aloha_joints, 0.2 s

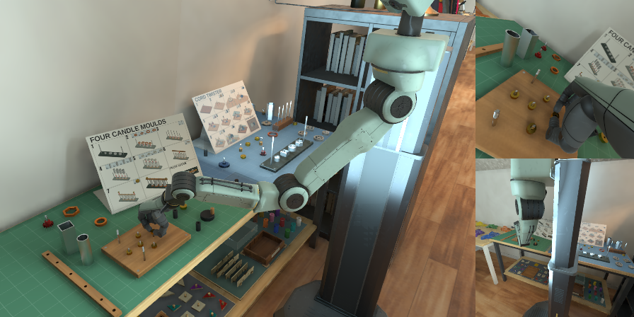R joints 44 38 69 -27 -80 48, 542 -559 33, 4 -2 -100, -6 -100 2, 4, tips 22 40 128, 24 71 130, 8 54 76, -13 52 67. Torso joints 631. Base. Camera 1165 164 821, -74 -47 -47, -55 83 3
[0.773, 0.660, 1.206, -0.471, -1.392, 0.841, 0.03, 0.022, 0.040, 0.128, 0.024, 0.071, 0.130, 0.008, 0.054, 0.076, -0.013, 0.052, 0.067, 0.631, 0.000, 0.000, 0.000]

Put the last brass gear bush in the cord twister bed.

[0.773, 0.656, 1.186, -0.473, -1.370, 0.853, 0.00, 0.023, 0.045, 0.126, 0.025, 0.065, 0.128, 0.008, 0.053, 0.077, -0.013, 0.052, 0.067, 0.631, 0.000, 0.000, 0.000]
